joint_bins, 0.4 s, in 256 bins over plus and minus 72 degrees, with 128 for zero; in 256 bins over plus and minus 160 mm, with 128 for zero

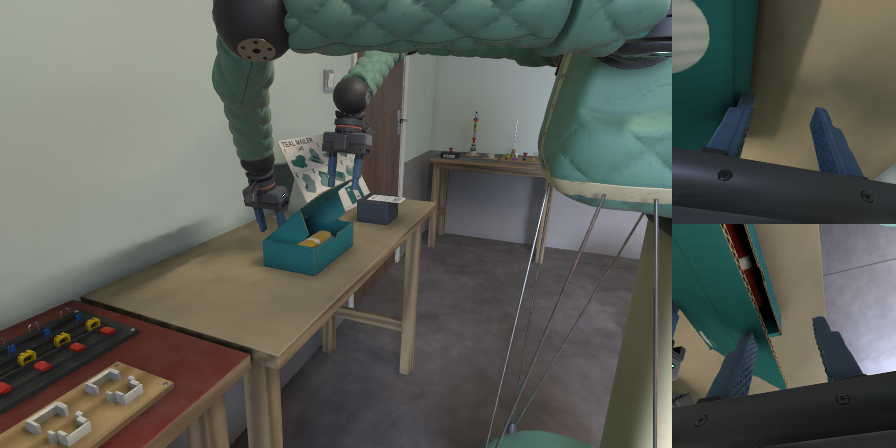R joints 99 32 -115 122 84 -57 7, 606 3 986, 3 20 -98, -99 12 0, 51. L joints 91 22 -121 87 104 -47 -39, 812 -15 846, -3 -26 -97, 99 -12 0, 51. Torso joints 765. Base. Camera 296 978 1202, 31 -90 -30, -95 -32 0

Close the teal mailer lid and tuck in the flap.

123 126 124 131 117 131 136 119 128 128 127 129 126 129 131 119 129 128 128 128
